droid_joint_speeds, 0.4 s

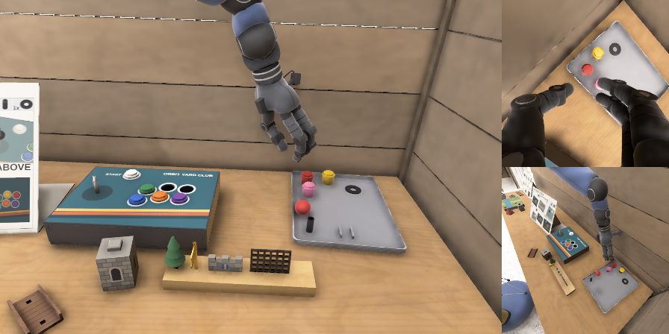R joints 93 30 109 90 48 0 -28, 323 -1038 116, -15 -35 -93, -99 8 13, 40, tips 0 -32 176, 15 31 178, -15 31 178. Torso joints 796. Base. Camera -149 -472 443, 65 -60 -47, -67 -75 3

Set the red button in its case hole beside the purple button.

[-0.11, 0.25, 0.13, -0.39, -0.05, 0.18, 0.16, 0.73, 0.000, 0.000, 0.000, 0.000, 0.000, 0.000, 0.000, 0.000, 0.000, 0.006, 0.000, 0.000, 0.000]
